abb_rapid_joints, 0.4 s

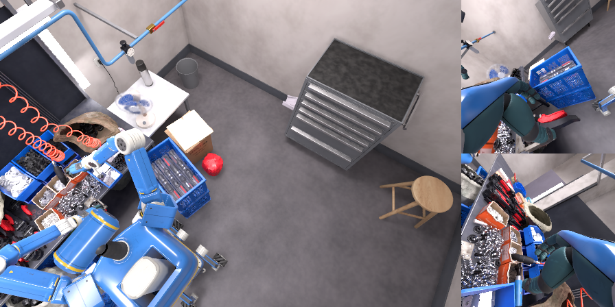R joints 133 60 -144 114 -30 -10 136, 619 -120 271, 43 3 -90, 53 79 29, 56, tips 15 11 124, 22 82 125, 4 83 125. L joints 116 49 -131 124 68 -3 32, 422 22 120, 0 0 -100, -19 98 0, 69, tips 15 -5 124, 21 -89 125, 4 -89 125. Torso joints 557. Base. Camera -360 -236 1559, 25 -33 -91, -81 -59 -1
T_ROB_R: MoveAbsJ [132.9,59.9,-143.9,113.6,-29.8,-9.7,136.5], vmax, fine, tool0;
T_ROB_R: g_MoveTo 56.0;
T_ROB_R: Set_thumb [14.7,11.2,124.3];
T_ROB_R: Set_index [21.6,81.8,125.4];
T_ROB_R: Set_middle [4.5,82.6,125.1];
T_ROB_L: MoveAbsJ [116.1,48.9,-131.1,124.5,67.7,-2.6,31.7], vmax, fine, tool0;
T_ROB_L: g_MoveTo 69.2;
T_ROB_L: Set_thumb [14.6,-5.0,123.8];
T_ROB_L: Set_index [20.9,-89.2,125.1];
T_ROB_L: Set_middle [4.4,-89.1,125.2];
Set_torso [556.5];
Set_base [0.0,0.0,0.0];

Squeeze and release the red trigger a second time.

T_ROB_R: MoveAbsJ [133.0,60.0,-143.9,113.5,-29.8,-9.6,136.5], vmax, fine, tool0;
T_ROB_R: g_MoveTo 56.5;
T_ROB_R: Set_thumb [14.8,10.9,124.3];
T_ROB_R: Set_index [21.6,82.1,125.4];
T_ROB_R: Set_middle [4.5,82.8,125.1];
T_ROB_L: MoveAbsJ [114.6,60.1,-119.9,130.1,67.7,-19.1,43.3], vmax, fine, tool0;
T_ROB_L: g_MoveTo 69.6;
T_ROB_L: Set_thumb [14.7,-4.7,123.8];
T_ROB_L: Set_index [20.8,-88.8,125.1];
T_ROB_L: Set_middle [4.6,-89.5,125.2];
Set_base [-0.1,0.1,0.0];
